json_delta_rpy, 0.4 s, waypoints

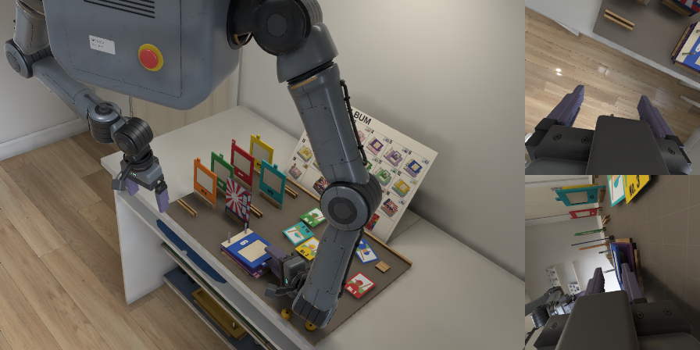R 140 -247 59, 59 77 -23, -10 -21 -97, 32. L 93 85 165, 17 -3 -99, -22 -98 0, 94. Base. Camera -803 -502 1053, 76 24 -60, 36 -93 8

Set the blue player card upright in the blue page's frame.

{"right": {"position": {"x": -0.4, "y": -21.3, "z": 40.9}, "rotation": {"roll": -3.8, "pitch": 0.2, "yaw": 3.4}}, "left": {"position": {"x": 0.2, "y": 0.0, "z": -0.1}}, "base": {"forward": 0.0, "left": 0.2, "turn_left": 0.0}}
